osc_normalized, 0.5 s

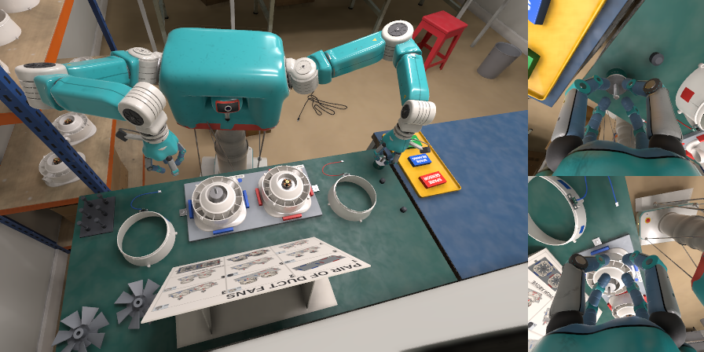R 444 -128 175, -1 1 -100, -59 80 1, 28, tips 0 -21 123, 21 0 123, 0 21 123, -21 0 123. L 307 568 50, 1 0 -100, 99 16 1, 28, tips 0 20 123, 20 0 123, 0 -21 123, -21 0 123. Base. Camera 848 78 764, -54 7 -84, 3 100 6

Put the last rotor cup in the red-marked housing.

[0.000, 0.000, 0.000, 0.000, 0.000, 0.000, 0.54, 0.000, 0.000, 0.000, 0.000, 0.000, 0.000, 0.000, 0.000, 0.000, 0.000, 0.000, 0.000, 0.005, 0.000, -0.029, 0.000, 0.000, 0.000, 0.56, 0.000, 0.000, 0.000, 0.000, 0.000, 0.000, 0.000, 0.000, 0.000, 0.000, 0.000, 0.000, 0.000, 0.000, 0.000]
